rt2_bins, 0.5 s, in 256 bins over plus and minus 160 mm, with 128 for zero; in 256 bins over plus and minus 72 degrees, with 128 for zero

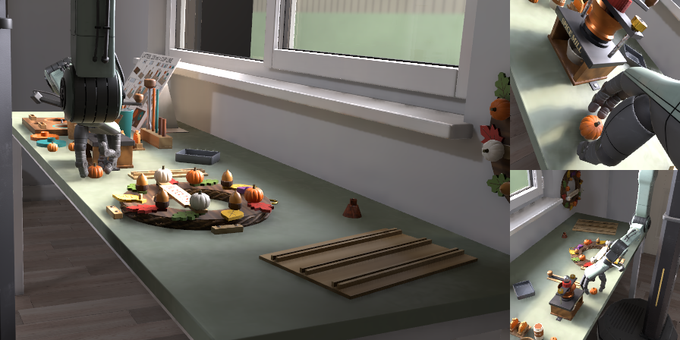R 165 424 24, 0 0 -100, 79 62 0, 51, tips 20 20 149, 31 90 150, 8 90 150, -13 48 79. Base. Camera -136 -1243 380, 39 90 -20, 92 -39 5

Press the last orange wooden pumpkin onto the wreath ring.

0 128 128 128 128 128 128 180 128 133 128 128 122 128 128 120 128 128 128 128 128 128 128
